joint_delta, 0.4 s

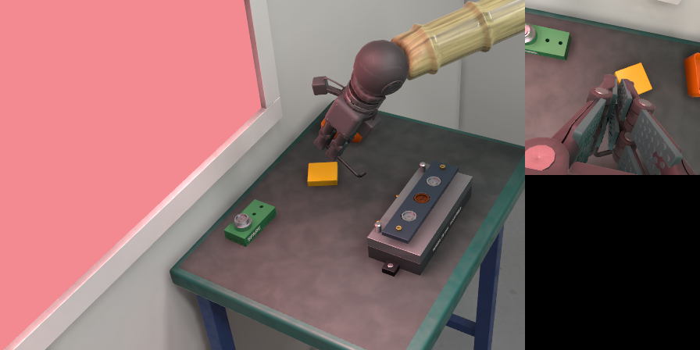R joints 121 21 68 91 91 66 -113, 873 43 940, 51 4 -86, 7 -100 -1, 4. Torso joints 402. Camera 120 808 1746, 61 -49 -62, -69 -71 -13

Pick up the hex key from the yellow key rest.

R492631540683387357900496
